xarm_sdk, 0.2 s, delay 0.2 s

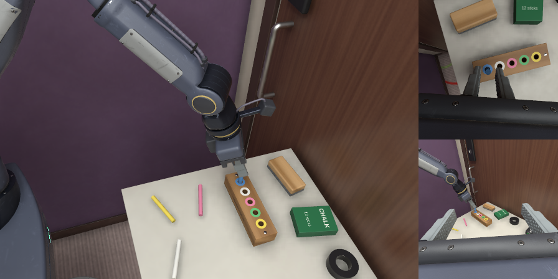R 382 -318 1144, 66 74 -15, 75 -67 1, 110. L 583 78 895, 36 -13 -93, -33 -95 0, 24. Camera 318 -329 1490, 28 62 -74, 94 -34 7
right.set_servo_cartesian([382.4, -318.3, 1144.1, 177.3, -81.6, 50.9])
right.set_gripper_position(850)
left.set_servo_cartesian([583.4, 77.5, 895.2, 179.8, -22.3, -18.9])
left.set_gripper_position(182)

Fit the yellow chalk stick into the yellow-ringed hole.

right.set_servo_cartesian([382.3, -318.4, 1144.1, 176.9, -81.6, 51.3])
left.set_servo_cartesian([554.0, 81.4, 923.4, 169.7, -18.9, 2.5])
left.set_gripper_position(263)
